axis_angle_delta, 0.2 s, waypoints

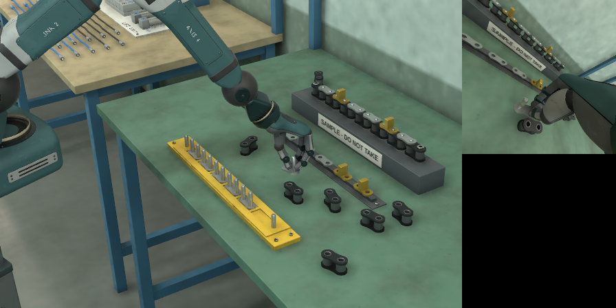R 559 -350 71, -1 -5 -100, 84 -54 2, 2, tips 16 36 124, 21 54 125, 4 52 125. Base. Camera -566 -1304 950, 60 62 -50, 70 -72 -5

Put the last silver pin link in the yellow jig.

position: -5.7 -1.7 0.6; rotation: -0.46 0.34 -0.82 2.9; gripper: 0.0; thumb: 0.0 0.5 -0.1; index: 0.0 -0.3 -0.1; middle: 0.0 -0.2 -0.1
base: 0.0 0.0 0.0
